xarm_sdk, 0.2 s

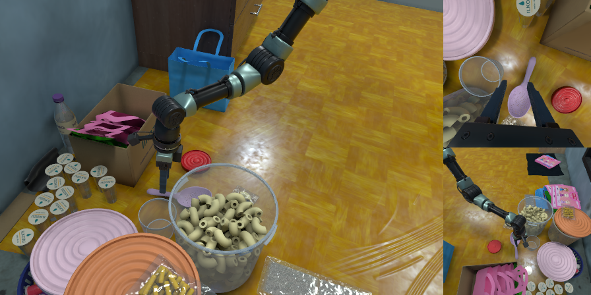R 528 79 110, 9 -1 -100, -42 -91 -3, 44. Camera 656 654 800, -33 -65 -69, -91 40 7
arm.set_servo_cartesian([528.4, 79.0, 109.8, -178.2, -5.1, -25.1])
arm.set_gripper_position(471)

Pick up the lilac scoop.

arm.set_servo_cartesian([512.5, 69.2, 87.8, -179.1, -2.2, -32.6])
